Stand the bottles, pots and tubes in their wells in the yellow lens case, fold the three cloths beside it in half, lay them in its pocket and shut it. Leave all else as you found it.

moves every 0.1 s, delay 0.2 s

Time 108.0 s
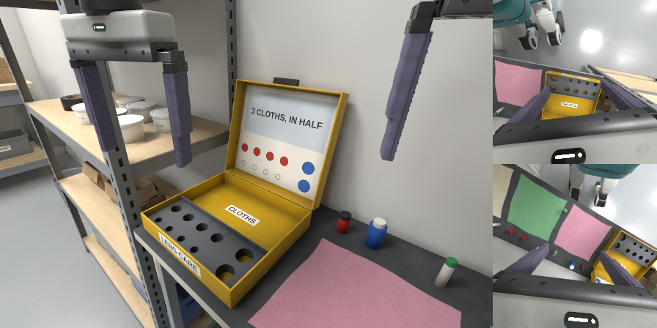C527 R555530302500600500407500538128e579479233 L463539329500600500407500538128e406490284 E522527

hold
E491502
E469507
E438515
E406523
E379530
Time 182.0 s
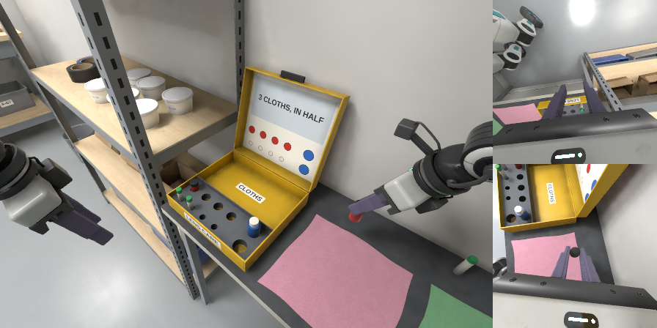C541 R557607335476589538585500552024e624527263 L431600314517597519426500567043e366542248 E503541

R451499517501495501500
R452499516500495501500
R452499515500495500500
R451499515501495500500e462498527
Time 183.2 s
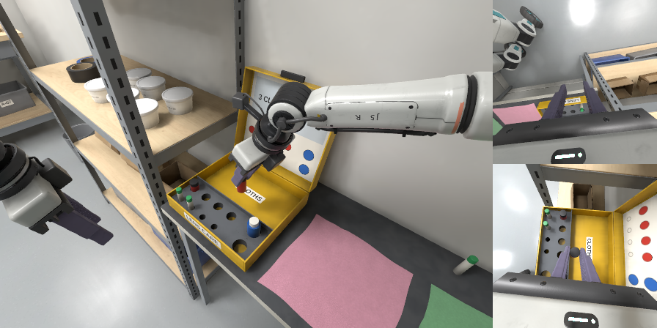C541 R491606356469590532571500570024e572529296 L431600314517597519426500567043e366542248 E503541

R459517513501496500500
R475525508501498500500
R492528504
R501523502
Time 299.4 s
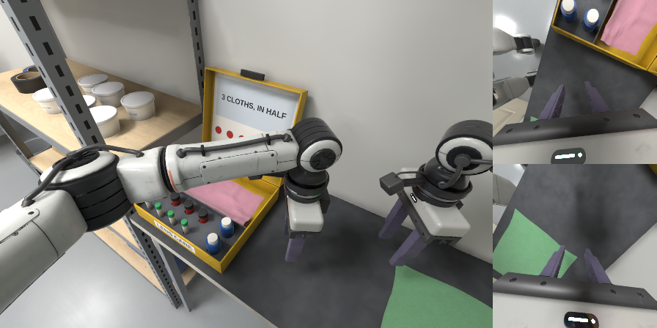C541 R576618314500600500506500600050e627535259 L524619317500600499505501600050e452558301 E503541

B500500444
R501500499 L501500500 B500500436
B500500430
B500500428
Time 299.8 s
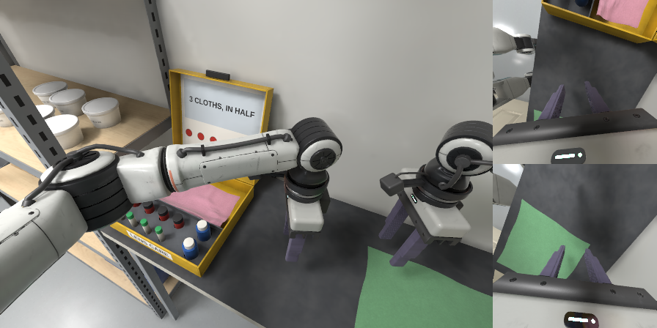C541 R576619314500600500506500600050e627536260 L524620317500600499505501600050e452558301 E503541

B500500429
L500500500 B500500432
B500500438
B500500446
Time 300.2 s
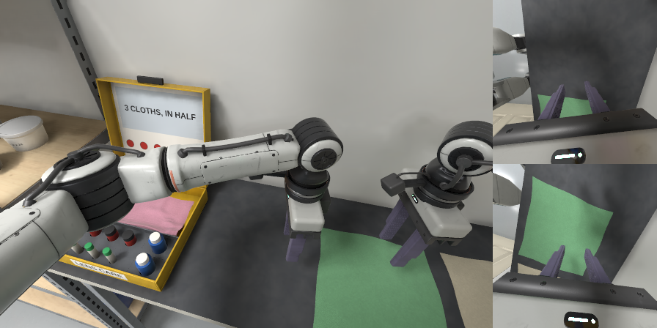C541 R576619314499600500506500600050e628536257 L524620317499600499505501600050e454558302 E503541

B500500457
L499500500 B500500470
R499500501 B500500483
R498500501 L498500501
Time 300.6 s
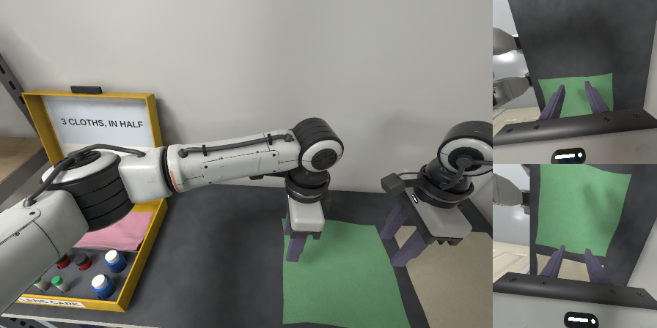C541 R576619314499600500506500600050e627536259 L524620317499600499505501600050e452558301 E503541

hold
L500500500
hold
hold
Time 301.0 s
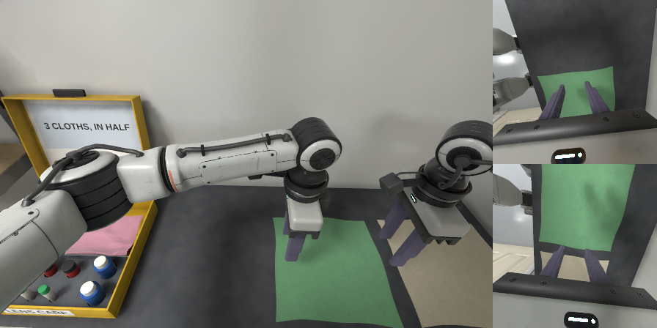C541 R576619314500600500506500600050e627536261 L524619317499600499505501600050e451558301 E503541

hold
hold
R500504500 L500504500
R499510500 L500509500
